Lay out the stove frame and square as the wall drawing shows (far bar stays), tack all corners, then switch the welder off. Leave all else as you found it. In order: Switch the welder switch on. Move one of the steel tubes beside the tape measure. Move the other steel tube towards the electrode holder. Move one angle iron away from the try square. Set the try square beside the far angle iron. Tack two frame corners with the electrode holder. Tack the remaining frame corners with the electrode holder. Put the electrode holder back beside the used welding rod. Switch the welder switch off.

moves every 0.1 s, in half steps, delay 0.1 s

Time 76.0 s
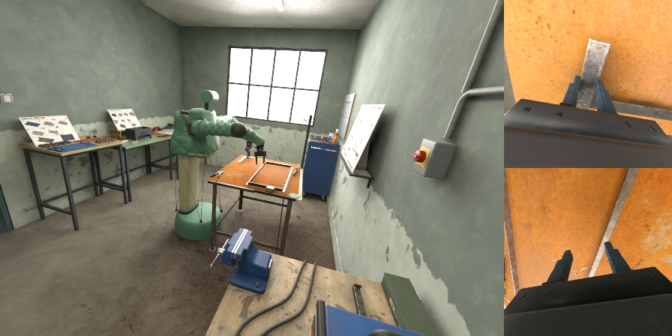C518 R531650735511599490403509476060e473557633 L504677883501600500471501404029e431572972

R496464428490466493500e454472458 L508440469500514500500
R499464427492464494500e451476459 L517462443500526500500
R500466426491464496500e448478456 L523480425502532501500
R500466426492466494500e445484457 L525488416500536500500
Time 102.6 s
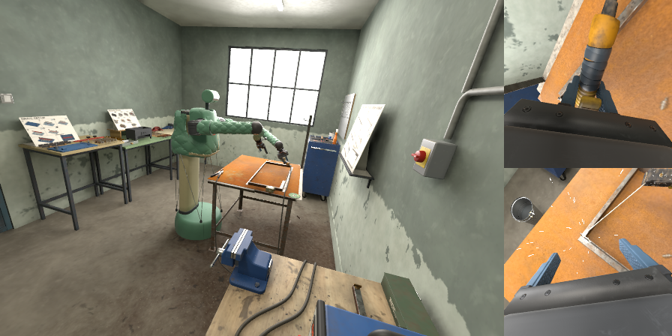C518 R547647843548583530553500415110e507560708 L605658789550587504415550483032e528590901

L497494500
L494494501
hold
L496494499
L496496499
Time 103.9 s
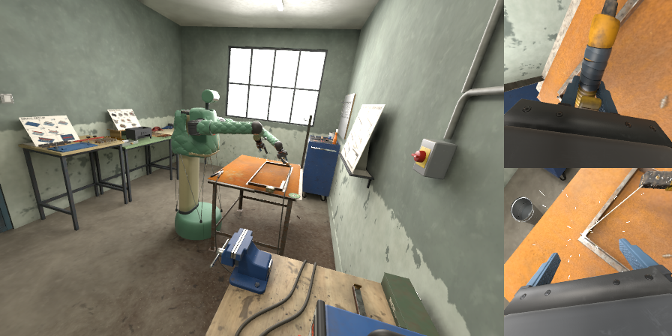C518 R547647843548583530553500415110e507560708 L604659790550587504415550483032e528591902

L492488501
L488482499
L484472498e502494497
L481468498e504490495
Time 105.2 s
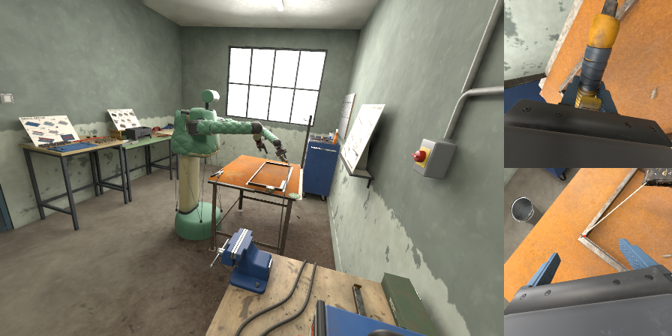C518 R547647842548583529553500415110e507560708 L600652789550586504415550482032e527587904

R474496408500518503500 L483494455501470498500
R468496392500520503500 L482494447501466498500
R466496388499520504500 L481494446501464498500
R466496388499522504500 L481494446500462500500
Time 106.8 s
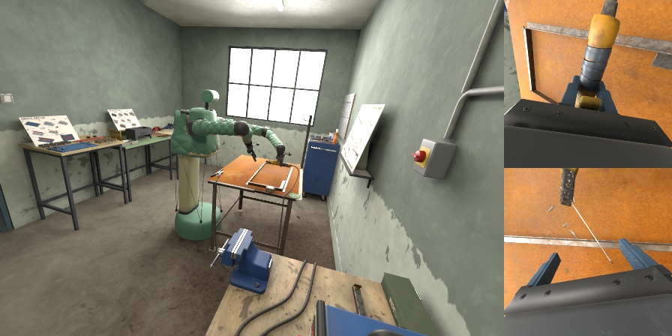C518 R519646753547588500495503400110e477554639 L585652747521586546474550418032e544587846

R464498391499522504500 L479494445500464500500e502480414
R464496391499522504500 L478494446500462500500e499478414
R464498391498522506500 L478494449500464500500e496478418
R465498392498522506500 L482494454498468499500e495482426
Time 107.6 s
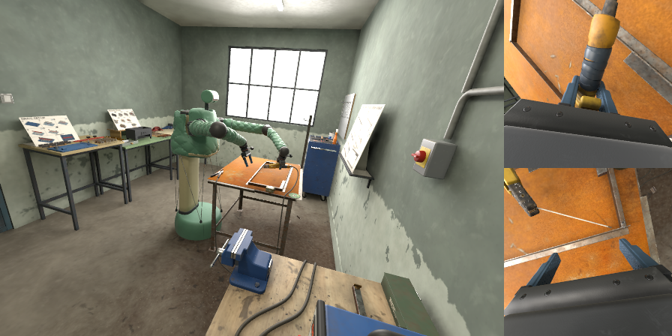C518 R504646706539591487464502407110e440555607 L578652728500586551511551414032e543577821

R463502398499522504500
R470496406499520504500
R476496428498516503500
R484496451499510502500
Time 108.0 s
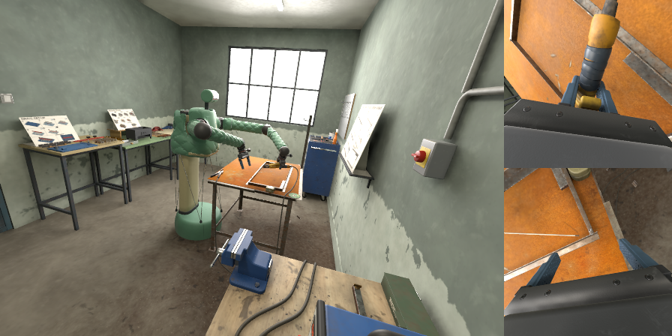C518 R497646686534592481450501413110e416557596 L578652728500586551511550414032e543576820

R491496476499506502500
hold
hold
hold
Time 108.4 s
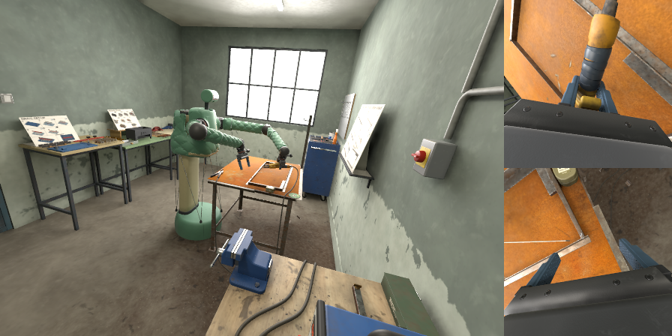C518 R496646681533592479447500415110e409558593 L578652728500586551510550414032e543576820

hold
R498498503 L498494503
R499498504
hold
R499496504 L499496504
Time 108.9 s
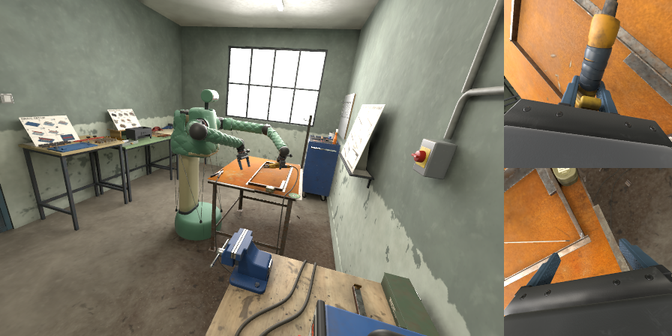C518 R496646681533592479447500415110e409558593 L578652728500586551510550414032e543576820

hold
hold
Re502512501 L490496483e495502464
Re503512502 L481500466e492490444
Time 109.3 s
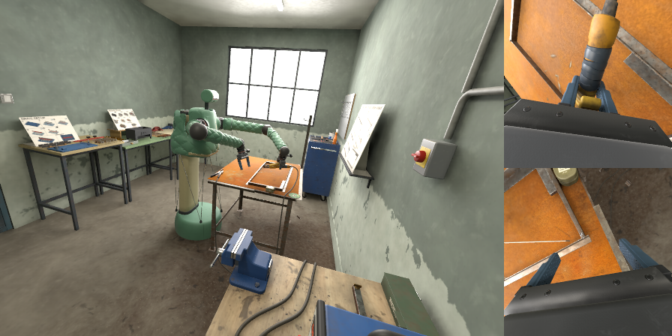C518 R496646681533592479447500415110e410558593 L578653729500586551511550414032e543576820

Re503508500 L476502452e488480429
L477500453e486474432
L480510473e490496450
L491514496e495514474
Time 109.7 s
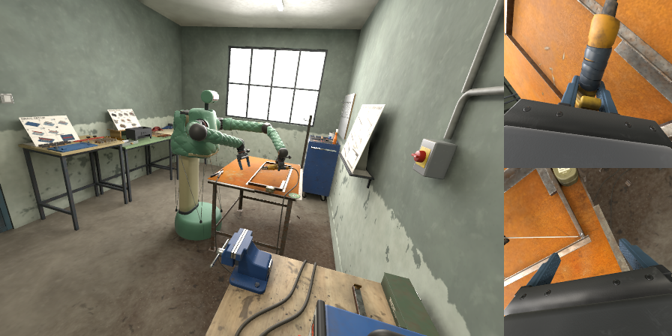C518 R496646681533592479447500415110e409559593 L573655719500586551511551414032e541571811

L498510509e498520486
L500504507e497516488
L496502505e498518483
L496500502e497516480
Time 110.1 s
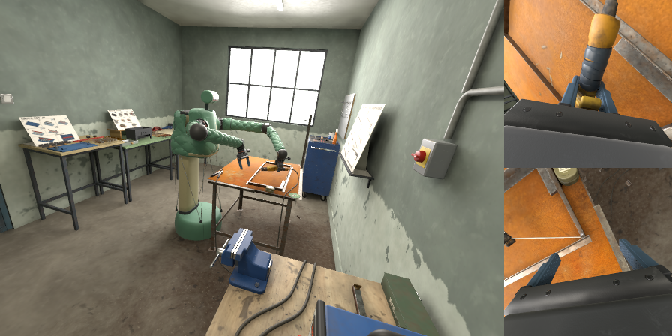C518 R496646681533592479447500415110e410559593 L573657720500586551511550414032e541572810

L496498502e497512480
hold
hold
L499496502
L497496500
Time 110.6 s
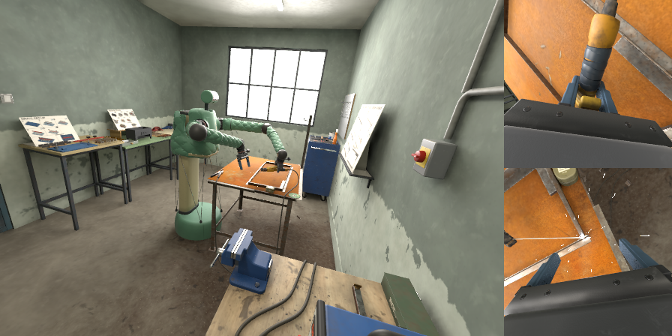C518 R496646681533592479447500415110e409559593 L573658720500586551511550414032e541572810

L496496499
hold
L497496500
L497496500
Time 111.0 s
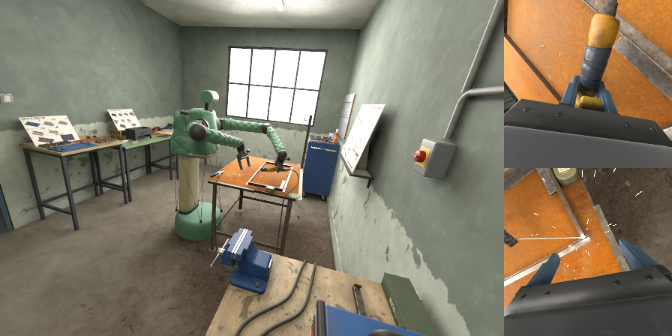C518 R496646681533592479447500415110e409559593 L572658719500586551511550414032e541572809

hold
L497496500
hold
L497496500
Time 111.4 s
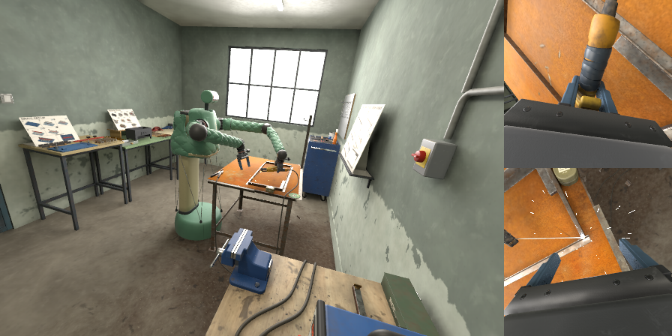C518 R496646681533592479447500415110e409559593 L572659719500586551511550414032e541572809

L497496500
L496496499
hold
hold
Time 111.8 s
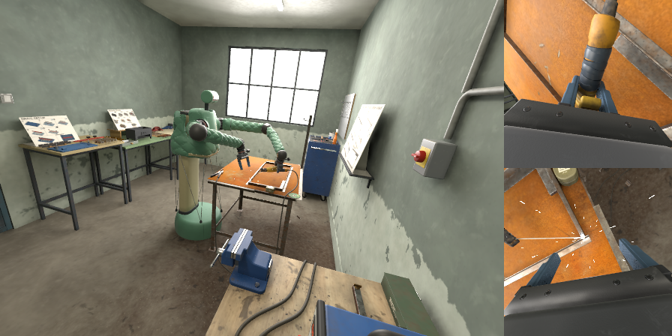C518 R496646681533592479447500415110e409559593 L572659719500586551511550414032e541573809

L496496502
hold
L497496500
L497494500
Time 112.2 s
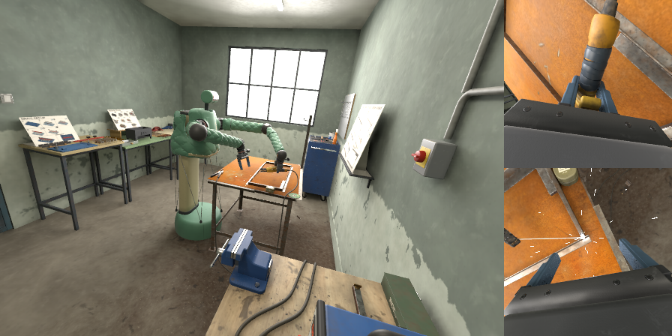C518 R496646681533592479447500415110e409559593 L571659719500586551511550414032e541573809

L496496499
hold
L497496500
L497494500
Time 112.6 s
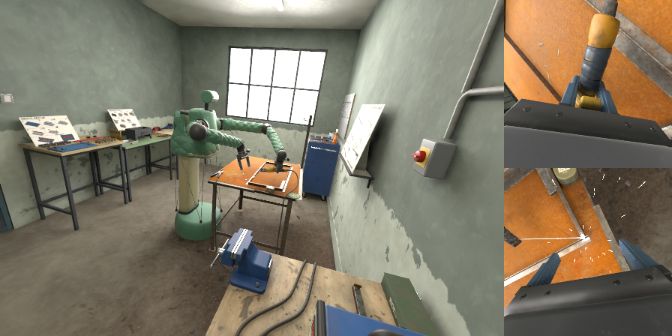C518 R496646681533592479447500415110e409559593 L571659718500586551511550414032e541573808

hold
L496488495
L496482492
L497474488
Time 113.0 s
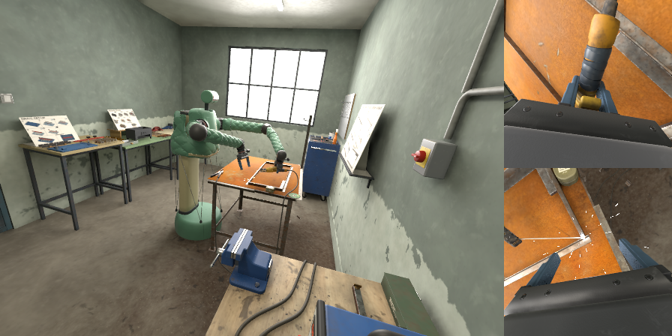C518 R496646681533592479447500415110e409559593 L571659718500586551511550414032e541573808

L498468486
L498468486
L498472489
hold
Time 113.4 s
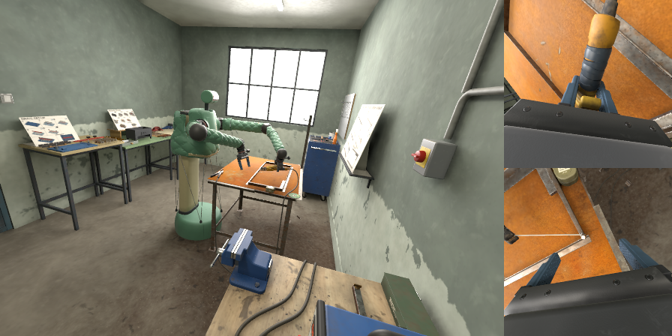C518 R496646681533592479447500415110e409559593 L571654714500586551511550414032e540571806

hold
hold
hold
R524496495500496500500 L508494509499490502500
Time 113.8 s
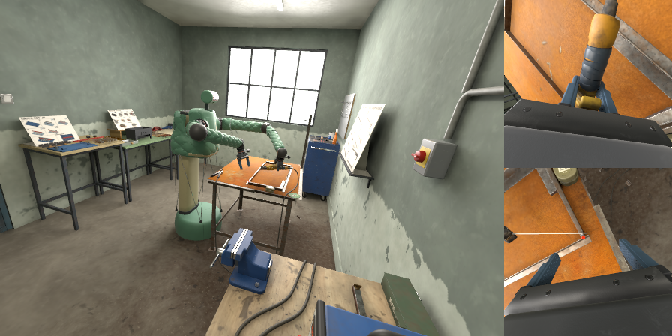C518 R496646681533592479447500415110e409559593 L571653714500586551511550414032e540570805

R551496485500490500500 L520494517499480502500
R579498477500486500500e524494508 L531496525500470500500e499520492
R594498470498484499500e530492510 L536496529500466500500e499520492
R600496470500482497500e533494512 L537494530500464500500e499522492
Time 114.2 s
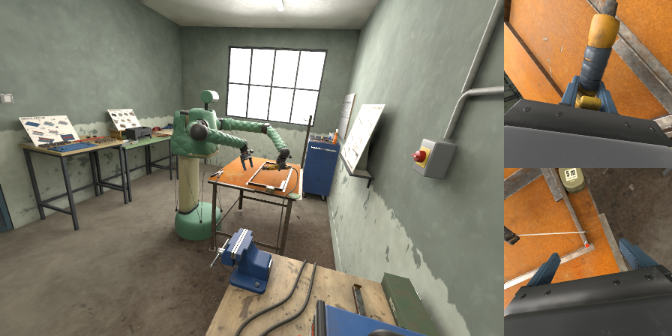C518 R505646678534592481452500412110e412558594 L575653716493586550521550416032e540572806

R598494468501482498500 L537496530500462500500e499528492
R601494468500482500500 L537496530500462500500e497526490
R598494468498484499500 L537494530500462500500
R601496468500482497500 L539494531500460497500
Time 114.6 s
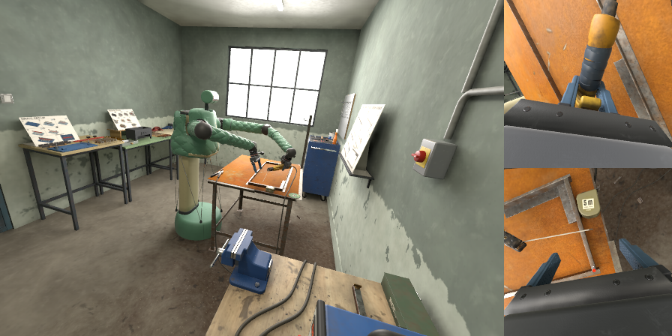C518 R526646670536592486464500407110e418556596 L583653722480586546542550425032e541574809

R600496470501482498500 L540496530500460497500
R601494468500482500500 L539496529501462498500
R597494470498484499500e561506528 L534496528501466498500
R594496470500484497500e559504529 L527496525501472498500
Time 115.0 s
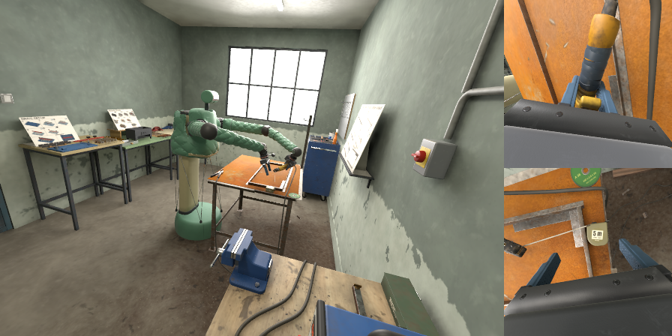C518 R548646663537592491476500403110e427557600 L591653727468587539561550438032e542578811

R586496474500484497500 L518494519501478498500
R564494480498488499500 L509492512
R542494487498492499500
R519494494
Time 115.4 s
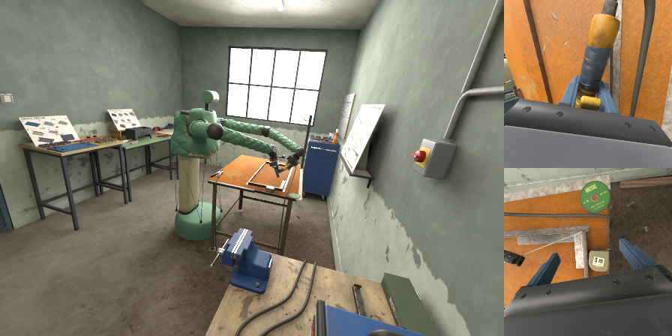C518 R566646656538592494486500401110e436557604 L596654730463587534569550448032e542579813

R506496499
L498494503
hold
hold
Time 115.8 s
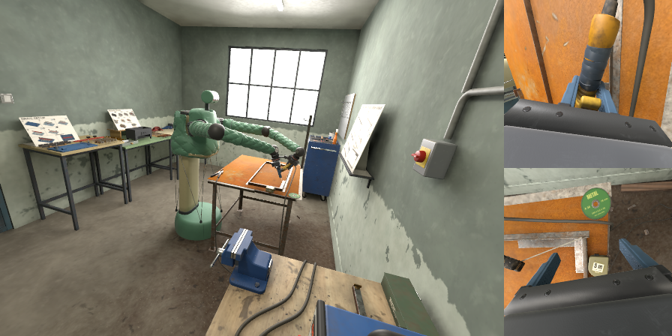C518 R569646655539592495488500401110e437557605 L596653730463587534569550448032e542579813

L502508507
L506520509
L502524511
L494518511e494520471
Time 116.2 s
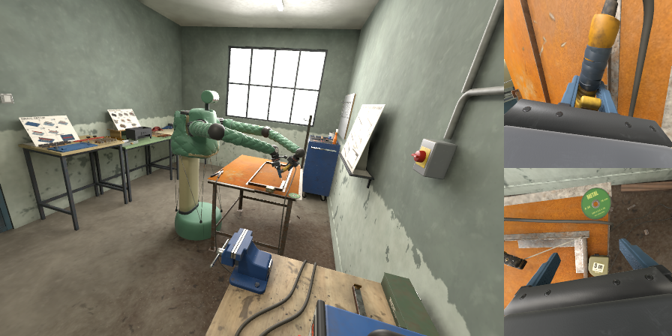C518 R569646655539592495488500401110e437557605 L597657730463587534569550448032e542581813

L492512511
L494504508
L495502506
L496500505
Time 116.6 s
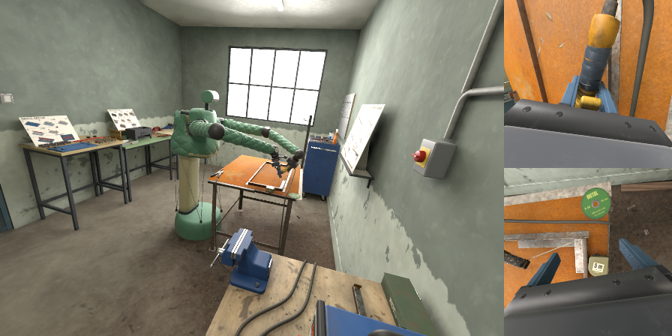C518 R569646655539592495488500401110e437557605 L596660731463587534569550448032e542582814

L498498503
L498498503
L497496500
L499496502
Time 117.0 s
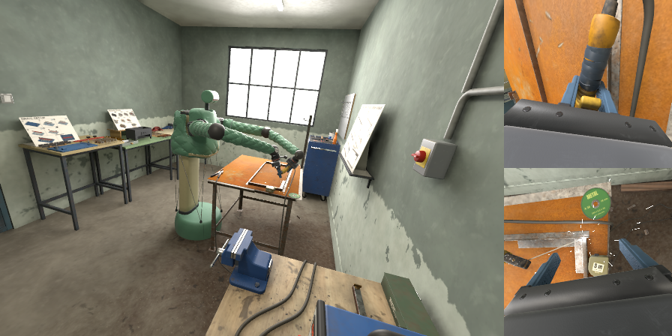C518 R569646655539592495488500401110e437557605 L596661732463587534569550448032e542582814

L499496502
L499496502
hold
L497496500
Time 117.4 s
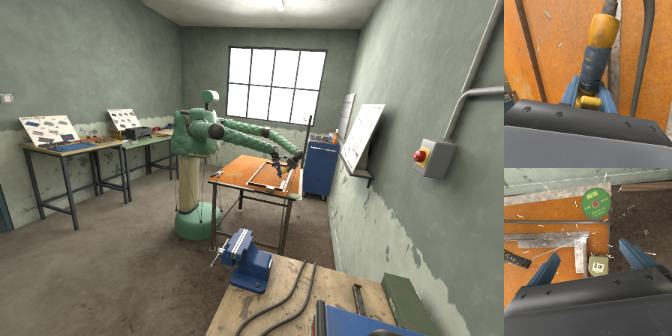C518 R569646655539592495488500401110e437557605 L596661731463587534569550448032e542583813

hold
L499496502
hold
L499496502
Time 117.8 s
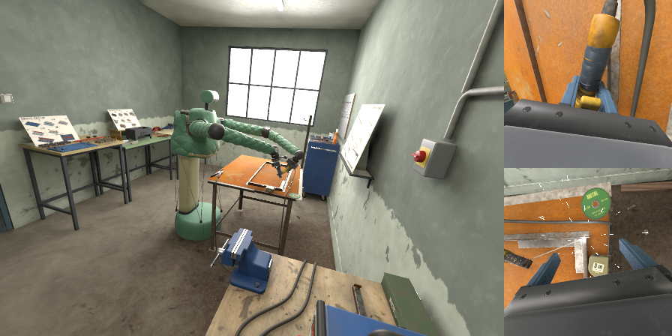C518 R569646655539592495488500401110e437557605 L596661731463587534569550448032e542583813

hold
L497496500
hold
L500496500
hold
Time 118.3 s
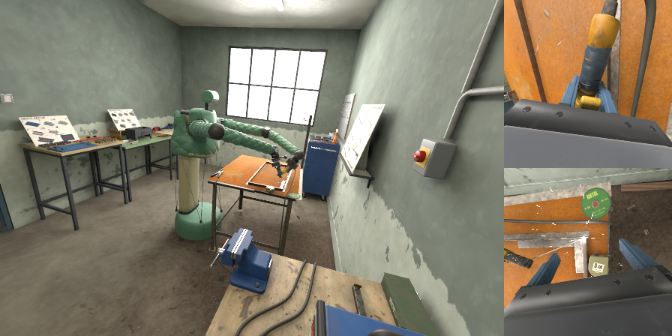C518 R569646655539592495488500401110e437557605 L596661730463587534569550448032e542583812

L497496500
hold
L497496500
hold
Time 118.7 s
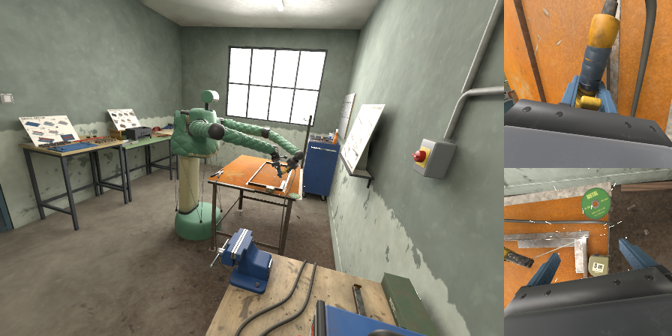C518 R569646655539592495488500401110e437557605 L596662730463587534569550448032e541583812

hold
L499496502
L500496500
L498496499
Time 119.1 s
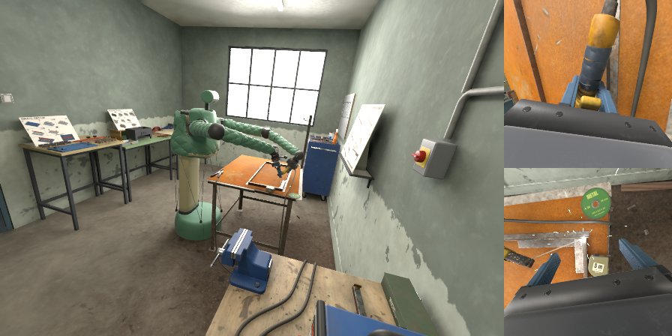C518 R569646655539592495488500401110e437557605 L596662729463587534569550448032e541583811

L497494500
L501488498
L505482496
L508472493
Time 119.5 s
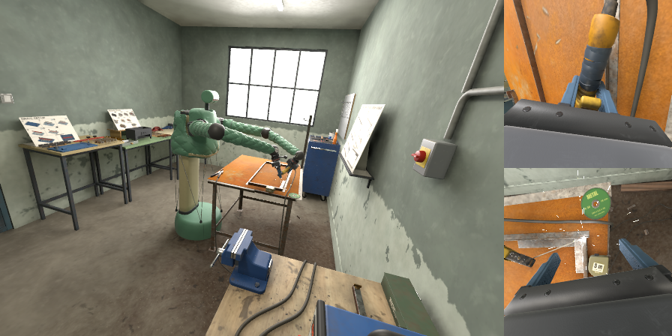C518 R569646655539592495488500401110e437557605 L596661729463587534569550448032e541583810

L509468494
L508468493500498500500
L506474495
L502482497
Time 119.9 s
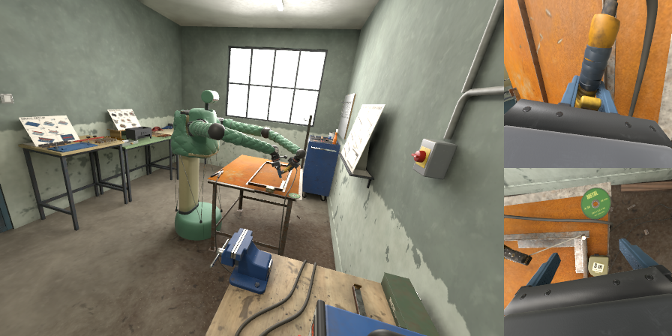C518 R569646655539592495488500401110e437557605 L598657727463586534570550448032e540582807

hold
hold
hold
hold
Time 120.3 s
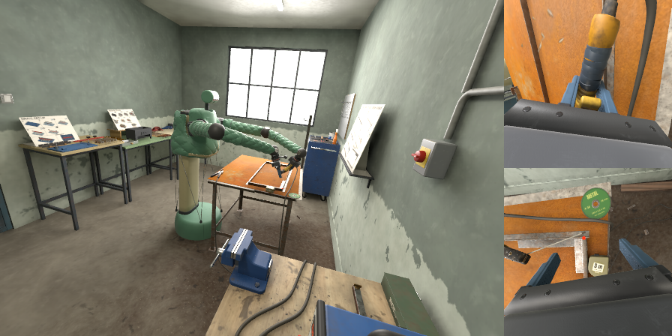C518 R569646655539592495488500401110e437557605 L599655726463586534570550449032e540581806

hold
hold
R494482481499502494460 L503496512498508499500
R492468457497504490460 L509496522497520498500
R488452432496508485460 L513496527494528498500e498504483
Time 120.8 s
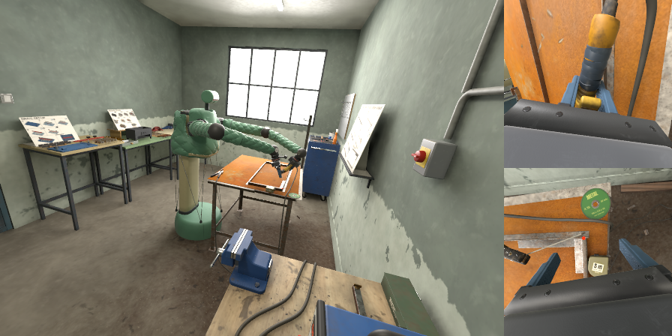C518 R569645654540591495488500401110e436557604 L599655726464587535569550447032e540581806

R490444420496508482460 L514496528494532498500e496500489
R490440413494508481460 L516498532492534497500e500502497
R490440413494510481460 L518498533492536497500e500504503
R490438410494510481460e456500482 L519502534494536495500e500506503
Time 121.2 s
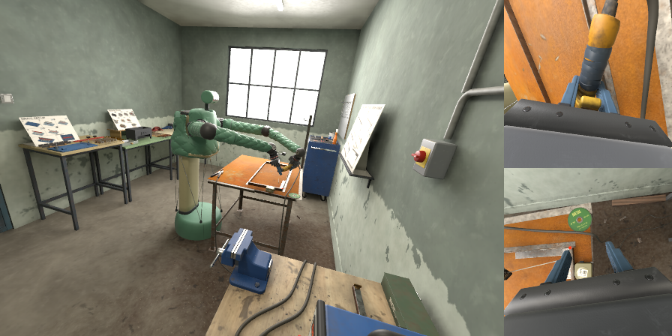C518 R566635638550586490482498402053e423556599 L602655731474589538555546430032e541578811

R487442413494510481468e458502483 L519500532495534496500e502506504
R490436410494510481500 L519496532494534498500e500504507
R487442413494508481500 L517498530494534498500e503502510
R487440410494510481500 L519498532492536497500
